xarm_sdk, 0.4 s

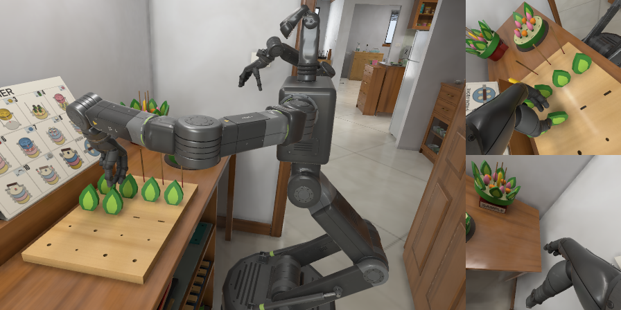R 283 -412 273, 0 0 -100, 93 -37 0, 96, tips 15 -12 123, 21 106 124, 4 106 125, -13 107 122, -28 104 102. L 510 396 118, -2 27 -96, -6 96 27, 20, tips 14 -29 125, 23 -64 125, 6 -65 126, -10 -40 66, -22 -39 59. Base. Camera 25 1026 536, 20 -89 -40, -97 -24 5
right.set_servo_cartesian([283.0, -411.9, 273.2, 179.8, -0.1, 68.6])
right.set_gripper_position(850)
right.move_thumb(15.0, -12.1, 123.1)
right.move_index(21.1, 105.7, 124.2)
right.move_middle(4.0, 106.3, 125.3)
right.move_ring(-12.5, 106.7, 121.6)
right.move_little(-28.1, 104.4, 102.2)
left.set_servo_cartesian([510.0, 395.5, 117.8, 164.4, -0.1, -176.2])
left.set_gripper_position(181)
left.move_thumb(14.4, -29.0, 124.8)
left.move_index(23.5, -64.3, 125.4)
left.move_middle(6.1, -64.6, 125.5)
left.move_ring(-9.8, -39.9, 65.9)
left.move_little(-21.6, -39.4, 59.1)
base.move(0.0, 0.0, 0.0)

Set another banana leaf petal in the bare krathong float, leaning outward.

right.set_servo_cartesian([283.0, -411.8, 273.2, 179.7, -0.1, 68.6])
left.set_servo_cartesian([510.1, 406.1, 79.2, 163.9, 0.1, -176.2])
left.set_gripper_position(141)
left.move_thumb(15.4, -33.0, 124.8)
left.move_index(23.5, -61.3, 125.4)
left.move_middle(6.1, -61.6, 125.5)
left.move_ring(-9.8, -39.9, 66.1)
left.move_little(-21.5, -39.4, 59.2)
base.move(0.1, -0.1, 0.0)
